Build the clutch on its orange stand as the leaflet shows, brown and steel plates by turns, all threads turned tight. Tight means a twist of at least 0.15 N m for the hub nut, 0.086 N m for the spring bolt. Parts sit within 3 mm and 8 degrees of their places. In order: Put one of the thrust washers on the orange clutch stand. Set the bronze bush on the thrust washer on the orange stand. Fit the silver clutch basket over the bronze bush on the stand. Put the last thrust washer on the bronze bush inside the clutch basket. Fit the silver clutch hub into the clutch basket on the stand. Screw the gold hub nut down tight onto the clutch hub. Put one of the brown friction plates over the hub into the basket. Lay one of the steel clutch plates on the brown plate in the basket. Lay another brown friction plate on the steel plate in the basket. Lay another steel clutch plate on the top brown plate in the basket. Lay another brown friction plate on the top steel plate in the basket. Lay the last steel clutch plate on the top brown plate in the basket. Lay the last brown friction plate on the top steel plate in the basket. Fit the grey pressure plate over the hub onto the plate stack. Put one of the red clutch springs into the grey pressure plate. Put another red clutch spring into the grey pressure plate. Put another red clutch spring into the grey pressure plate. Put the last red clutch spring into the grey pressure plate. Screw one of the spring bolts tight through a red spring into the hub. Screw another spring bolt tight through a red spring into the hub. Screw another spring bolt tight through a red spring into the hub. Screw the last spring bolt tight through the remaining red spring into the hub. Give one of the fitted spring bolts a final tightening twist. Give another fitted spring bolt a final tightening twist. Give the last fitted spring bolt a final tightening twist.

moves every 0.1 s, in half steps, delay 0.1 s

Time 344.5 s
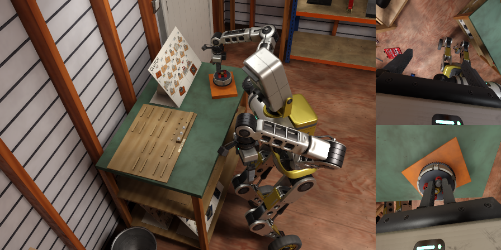C548 R509850662499600498500502600018e574777637 L522766433500600500476500597110e588739421

R502500499500386500500
R502500499501386502500
R500500500500386500500
R501500502500386500500
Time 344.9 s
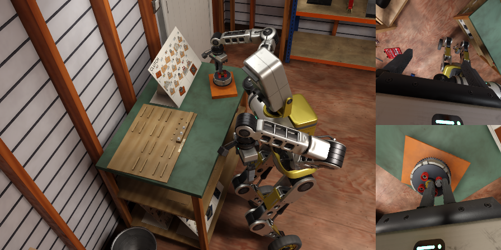C548 R509850662501600499424502565018e574781638 L522766433500600500476500597110e588739421

R500500500498384501500
R500500500498384501500
R500500500500386500500
R500500500500390500500
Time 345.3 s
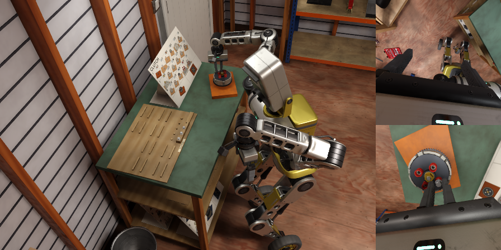C548 R509850663502600500402502483018e575784638 L522766433500600500476500597110e588739421

R500500500500424500500
R500500500500470500500
hold
hold
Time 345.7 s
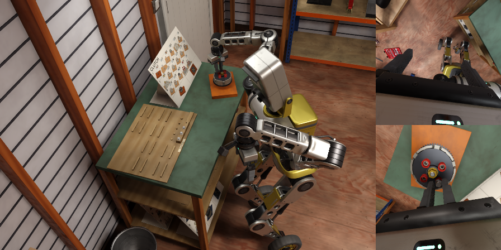C548 R509850663502600500413502451018e575784638 L522766433500600500476500597110e588739421

R500500500500500500489
hold
hold
hold
R500500500500510500500
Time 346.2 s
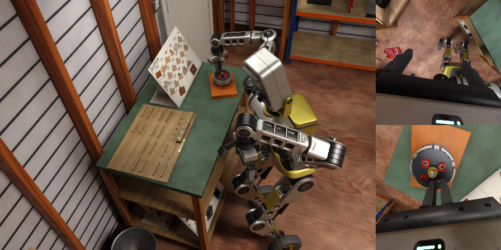C548 R509850662502600500413502450011e575784638 L522766433500600500476500597110e588739421

R500500500500532500496
R500500500500558500500e500500500
R500500500500498500500
hold
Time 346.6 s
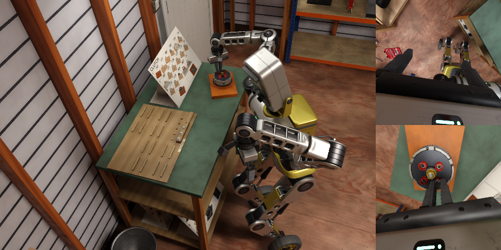C548 R509850662502600500404502472011e575785638 L522766433500600500476500597110e588739421

hold
hold
hold
R500500500500536500500
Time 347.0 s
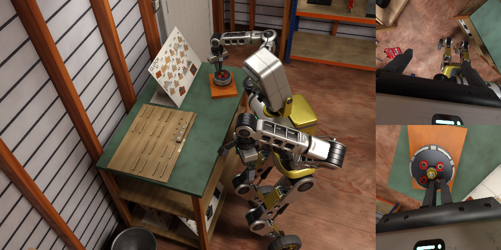C548 R509850662502600500409502460011e575785638 L522766433500600500476500597110e588739421

R500500500500574500500
R500500500502586499500
R500500500502580499500
R500500500500550500500
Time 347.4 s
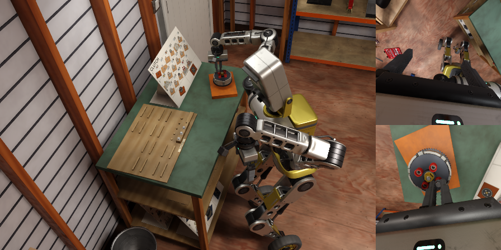C548 R509850662502600499401502516011e574782638 L522766433500600500476500597110e588739421

R500500500500518500500
R500500500500504500500
hold
R500500500500506500500
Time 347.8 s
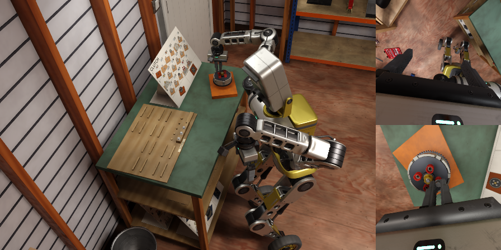C548 R509850662501600499403502524011e574782638 L522766433500600500476500597110e588739421

R500500500500536500500
R500500500500570500500
R500500500500586500500
R500500500500582500500
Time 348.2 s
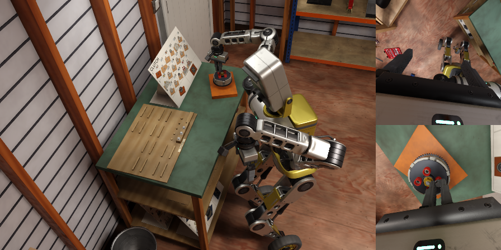C548 R509850662500600499422501563011e574780637 L522766433500600500476500597110e588739421

R500500500500552500500
hold
hold
hold
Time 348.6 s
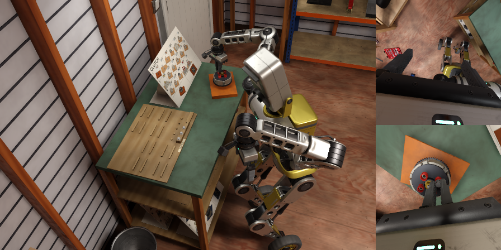C548 R509850662500600499438501579011e574779637 L522766433500600500476500597110e588739421

R500500500499524498500
R500500500500552500500
R500500500500578500500
R500500500500598500500
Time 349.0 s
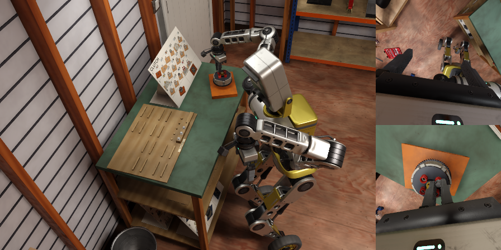C548 R509850662499600499469501595013e574777637 L522766433500600500476500597110e588739421

R500500500499608498500
R500500500500610500500
R500500500502608499500
R500500500500608500500
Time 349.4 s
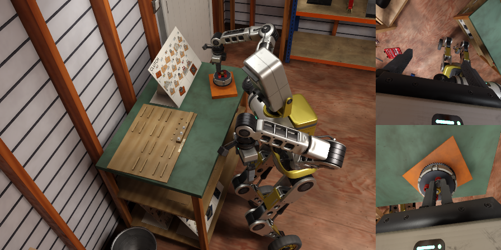C548 R509850663499600500548501588012e572773635 L522766433500600500476500597110e588739421

R500500500500610500500e493482495
R500500500500606500500
R498500501500580500500
R498500501501552502500
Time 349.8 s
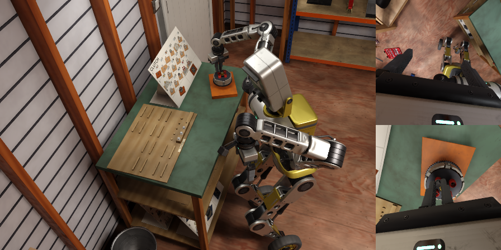C548 R509850663499600500594501533012e570768634 L522766433500600500476500597110e588739421

R500500500501538502500
R499500498500534500500
R499500498500534500500
R498500501500532500500
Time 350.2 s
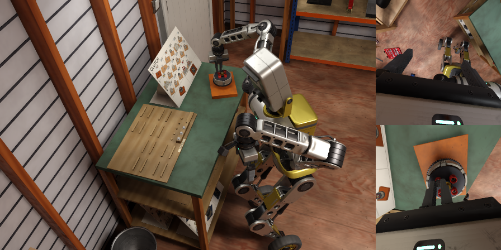C548 R509850663499600501600501505011e569766634 L522766433500600500476500597110e588739421

R498500501500522500500
hold
hold
R498498501501544502500
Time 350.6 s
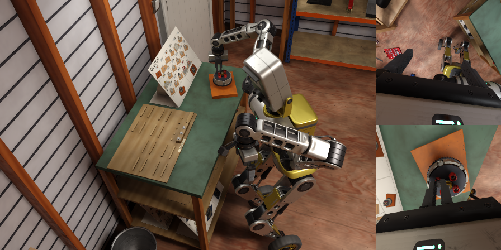C548 R509850663499600501600501496011e568766633 L522766433500600500476500597110e588739421

R498498501501586502500
R499498498501600502500
R497498499501602502500
R498498501501604502500
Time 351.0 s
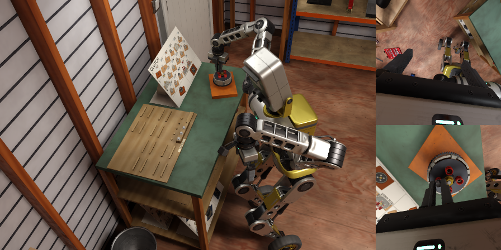C548 R509850662500600502574501432012e564760631 L522766433500600500476500597110e588739421

R499498503501604502500
R499498503500602500500
R499498503500596500500
R499500503503560501500
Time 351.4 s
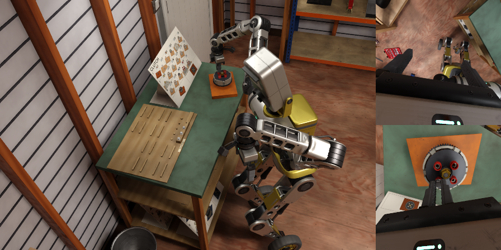C548 R509850662501600501507501400013e558755629 L522766433500600500476500597110e588739421

R499500503503522501500
hold
hold
R501500502500500500510
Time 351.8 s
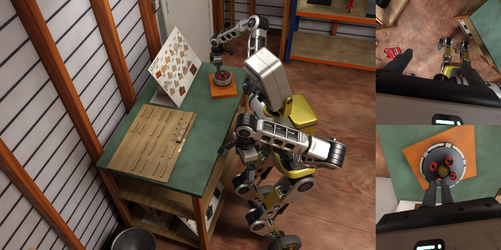C548 R509850662501600502497502400013e557754629 L522766433500600500476500597110e588739421

hold
hold
hold
R500494500500496500500
R498470497500484500500
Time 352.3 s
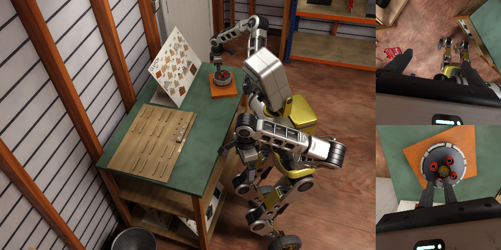C548 R509850663501600502497502400023e558754629 L522766433500600500476500597110e588739421

R495448491500466500500
R483452471500438500500
R468470449500414500500
R461492437499404498500
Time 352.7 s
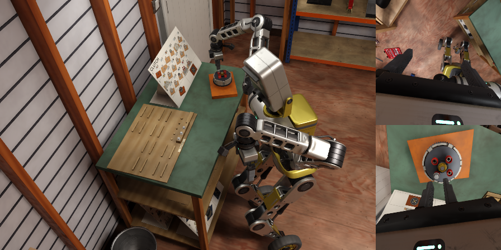C548 R506841658500600502533502405023e563753627 L522766433500600500476500597110e588739421

R460506435497402499500
R457512435497402499500
R459512434499402498500
R459512434498402501500
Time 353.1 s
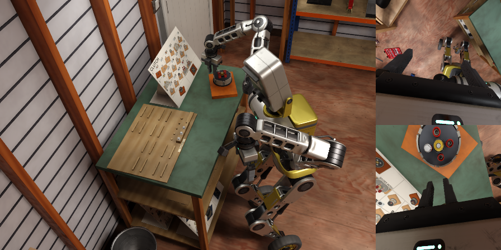C548 R497842644500600502588501453023e561758631 L522766433500600500476500597110e588739421

R460512435498402501500
R460512435497402499500
R459512434499402498500
R459512434500402500500
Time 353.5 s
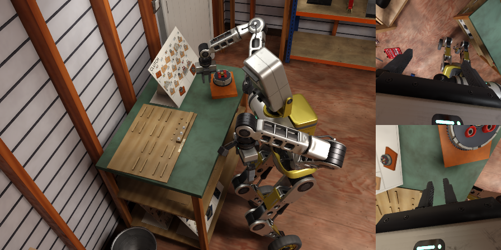C548 R488844629499600501596500527023e555765636 L522766433500600500476500597110e588739421

R460512435498402501500
R460512435497402499500
R460512435499402498500
R460512435500402500500
